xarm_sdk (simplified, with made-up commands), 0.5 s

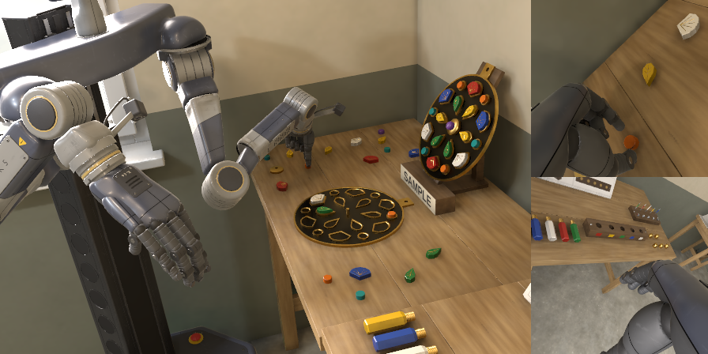R 478 -350 313, 0 0 -100, 100 0 0, 96, tips 15 -12 123, 21 106 124, 4 106 125, -13 107 122, -28 104 102. L 232 460 29, 0 0 -100, 59 -81 0, 15, tips 15 -26 125, 15 -68 126, 6 -43 74, -10 -40 66, -21 -39 60. Base. Camera 969 -790 752, -51 72 -47, 84 52 -12
right.set_servo_cartesian([477.9, -350.2, 313.3, -179.9, -0.2, 90.0])
right.set_gripper_position(850)
right.move_thumb(14.9, -12.0, 123.1)
right.move_index(21.1, 105.6, 124.2)
right.move_middle(3.9, 106.3, 125.3)
right.move_ring(-12.5, 106.7, 121.6)
right.move_little(-28.1, 104.4, 102.2)
left.set_servo_cartesian([232.5, 460.5, 28.9, 179.9, 0.0, 35.9])
left.set_gripper_position(132)
left.move_thumb(15.3, -25.8, 124.5)
left.move_index(15.1, -67.9, 125.8)
left.move_middle(6.1, -43.4, 73.9)
left.move_ring(-9.9, -40.3, 65.9)
left.move_little(-20.9, -39.3, 59.6)
base.move(0.0, 0.0, 0.0)

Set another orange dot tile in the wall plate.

right.set_servo_cartesian([477.8, -350.2, 313.6, -179.9, -0.1, 90.0])
left.set_servo_cartesian([233.6, 460.6, 14.2, 179.9, -0.1, 35.9])
left.set_gripper_position(0)
left.move_thumb(14.8, -32.9, 124.5)
left.move_index(16.2, -56.3, 125.9)
left.move_middle(5.8, -43.9, 74.1)
left.move_ring(-10.0, -40.3, 65.9)
left.move_little(-21.4, -39.6, 58.8)
base.move(0.1, -0.1, 0.0)
